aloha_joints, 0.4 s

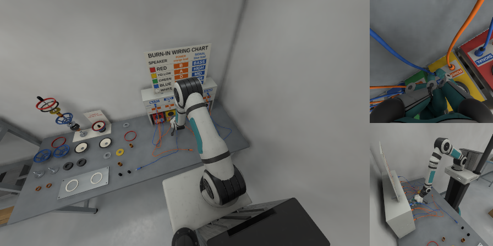R joints -3 57 109 6 -30 -2, 684 22 40, 69 -2 -72, 72 -2 69, 35, tips 0 40 59, -15 10 70, 11 15 147, -11 15 146, 11 0 74. Torso joints 780. Base. Camera 13 163 918, 57 -20 -80, -33 -94 0
[-0.057, 0.996, 1.910, 0.110, -0.531, -0.036, 0.22, 0.000, 0.040, 0.059, -0.015, 0.010, 0.070, 0.011, 0.015, 0.147, -0.011, 0.015, 0.146, 0.011, 0.000, 0.074, 0.780, 0.000, 0.000, 0.000]

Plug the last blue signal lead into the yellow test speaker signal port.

[-0.057, 0.997, 1.907, 0.110, -0.530, -0.037, 0.08, 0.000, 0.037, 0.082, 0.006, -0.002, 0.024, 0.003, 0.009, 0.144, -0.003, 0.008, 0.144, -0.005, 0.005, 0.020, 0.780, 0.000, 0.000, 0.000]
